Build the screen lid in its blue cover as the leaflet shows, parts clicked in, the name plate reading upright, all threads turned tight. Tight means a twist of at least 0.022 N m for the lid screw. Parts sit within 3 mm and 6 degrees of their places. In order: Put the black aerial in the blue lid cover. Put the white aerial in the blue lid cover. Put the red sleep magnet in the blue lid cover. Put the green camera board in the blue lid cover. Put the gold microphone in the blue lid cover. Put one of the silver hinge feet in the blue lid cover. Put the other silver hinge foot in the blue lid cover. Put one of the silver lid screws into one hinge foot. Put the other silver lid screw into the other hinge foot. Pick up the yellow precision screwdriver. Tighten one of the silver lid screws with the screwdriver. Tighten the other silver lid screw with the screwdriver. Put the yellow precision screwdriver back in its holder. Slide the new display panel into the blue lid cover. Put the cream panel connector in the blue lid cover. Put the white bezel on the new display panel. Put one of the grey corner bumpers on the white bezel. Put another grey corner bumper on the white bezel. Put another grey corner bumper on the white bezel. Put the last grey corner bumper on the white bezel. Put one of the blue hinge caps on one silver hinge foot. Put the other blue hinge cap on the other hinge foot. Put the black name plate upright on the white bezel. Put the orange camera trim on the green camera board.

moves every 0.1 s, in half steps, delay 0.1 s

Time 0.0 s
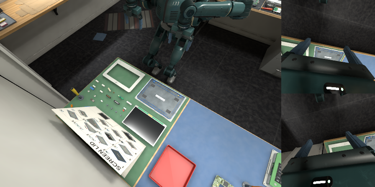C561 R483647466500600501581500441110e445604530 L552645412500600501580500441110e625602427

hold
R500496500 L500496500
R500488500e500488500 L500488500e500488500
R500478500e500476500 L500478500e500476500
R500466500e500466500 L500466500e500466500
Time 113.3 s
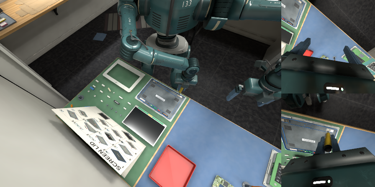C561 R557678353500600500600500493019e486599360 L604631310499600501597501477110e653574367

R500500500500382500500
R500498500500382500500
R500498500500382502500
R500500500500390502500
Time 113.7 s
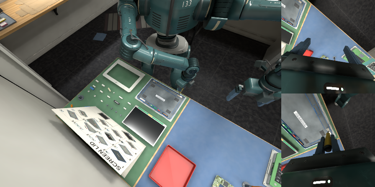C561 R557678353500600501569499573019e486599360 L604631310499600501597501477110e653574367

R500502500500430500500
hold
R500500500500496500500
hold
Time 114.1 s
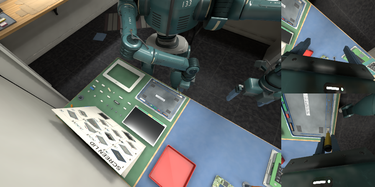C561 R557678353500600500533500594019e486598360 L604631310499600501597501477110e653574367

hold
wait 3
R500500498
hold
hold
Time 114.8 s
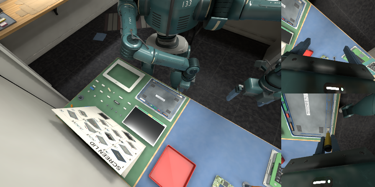C561 R557678353500600500533500594019e486598360 L604631310499600501597501477110e653574367

hold
R500502500
R500506500
R500508500500520500500
R500508500500558500500
R500510500500584500500
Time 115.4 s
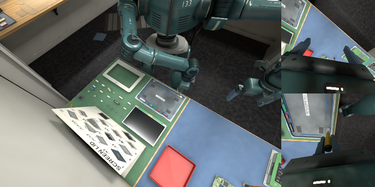C561 R557679353500600501538500592019e486599360 L604631310499600501597501477110e653574367

R500508500500594500500
R500506500500596498500
R500506500500596498500
R500504500500596498500
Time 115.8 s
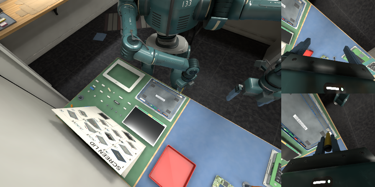C561 R557679353500600500587500549019e486600360 L604631310499600500597501477110e653574367

R500504500500596500500
R502506500500598500500
R502506502500588500500
R500504502500562498500
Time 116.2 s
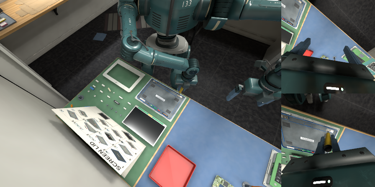C561 R557679353499600500598501481019e486600360 L604631310499600501597501477110e653574367

R500504502500540498500
R500504500502532498500
R500504502502532500500
R500506502500532500500
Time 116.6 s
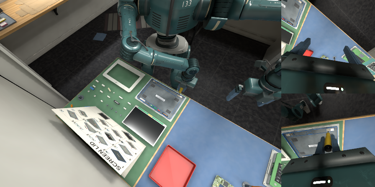C561 R557679353500600500586500449019e486601360 L604631310499600501597501477110e653574367

R500506502500532500500
R500504502502540498500
R500506502502566498500
R500506502500586500500
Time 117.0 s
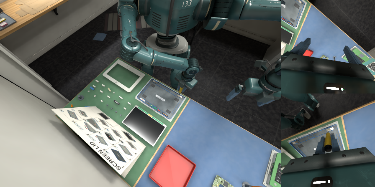C561 R557679353500600500568500427019e485601360 L604631310499600500597501477110e653574367

R500504500500594500500
R500504500502596500500
R500506498502596500500
R502506500500596500500
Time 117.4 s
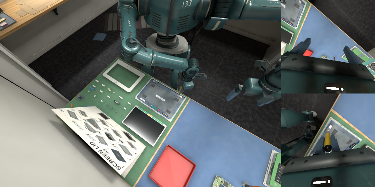C561 R557679353500600500517500401019e485603360 L604631310499600500597501477110e653574367

R502506500498596500500
R502504502500596500500
R502504502500596498500
R500504502500596498500
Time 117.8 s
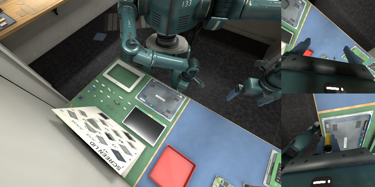C561 R557679353499600501441500419019e485604360 L604631310499600500597501477110e653574367

R500504502500596498500
R500506502500596500500
R498504500502598500500
R498506498502598498500
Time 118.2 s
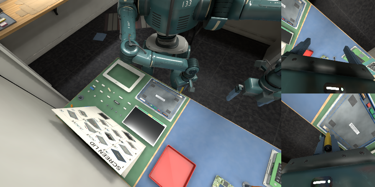C561 R557679353500600500403500477019e484606361 L604631310499600501597501477110e653574367

R500506498500596500500
R500504498500596500500
R500504498500596500500
R500506500500596500500
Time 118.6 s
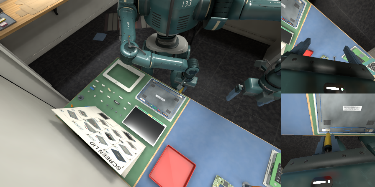C561 R557679353500600501408500538019e484609361 L604631310499600500597501477110e653574367

R500506500500596500500
R500504500500596500500
R500504500500572500500
R500504500500534500500
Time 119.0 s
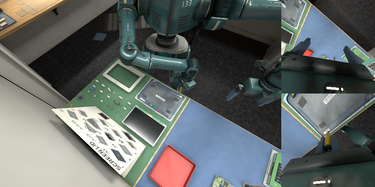C561 R557679353500600500463500593019e483611362 L604631310499600500597501477110e653574367

hold
hold
R500496500
R500492500500492500500
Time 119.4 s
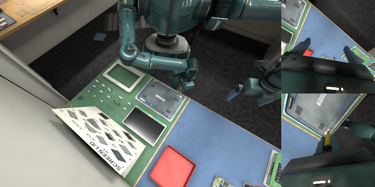C561 R557679353500600500477500597019e483612362 L604631310499600501597501477110e653574367

R500494500500452500500
R500498500500408500500
R502498500500386500500
R500498500500382500500
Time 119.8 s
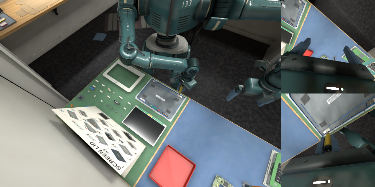C561 R557678353500600501437500577019e483610361 L604631310499600501597501477110e653574367

R500500500500382500500
R500500500500382500500
R500500500500382500500
R500500500500382500500
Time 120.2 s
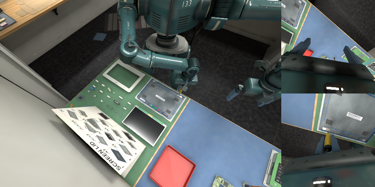C561 R557678353500600501400500500019e484607361 L604631310499600501597501477110e653574367

R500500500500382500500
R500500500500382500500
R500500500500382500500
R500500500500382500500
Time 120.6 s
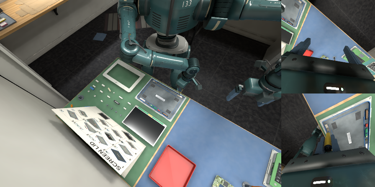C561 R557678353500600501436500423019e484605360 L604631310499600501597501477110e653574367

R500500500500382500500
R500500500500382500500
R500500500500382500500
R500500500500382500500
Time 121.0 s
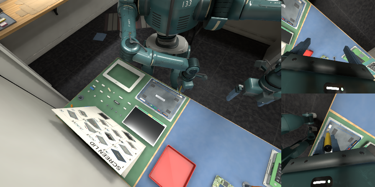C561 R557678353500600500518500402019e485603360 L604631310499600501597501477110e653574367

R500498500502382500500
R500498500502382500500
R500500500500382500500
R500500500500382500500
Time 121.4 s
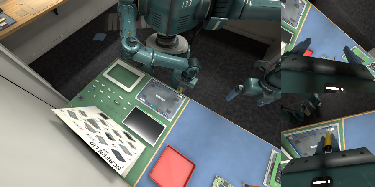C561 R557678353500600501588500452019e485601360 L604631310499600501597501477110e653574367

R500500500500382500500
R500500500500382500500
R500500500500382500500
R500500500500384500500
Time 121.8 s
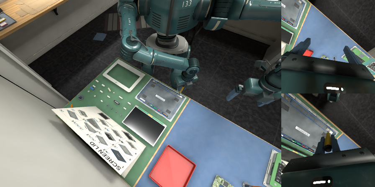C561 R557678353500600501593500537019e486600360 L604631310499600501597501477110e653574367

R500500500500384500500
R500500500500390500500
R500500500500430500500
R500500498500474500500
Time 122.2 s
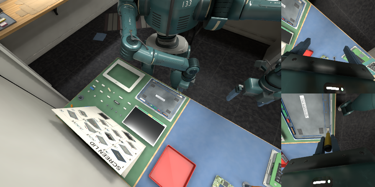C561 R557678353500600501544499590019e486599360 L604631310499600501597501477110e653574367

hold
hold
hold
R500504502
R500508502500506500500
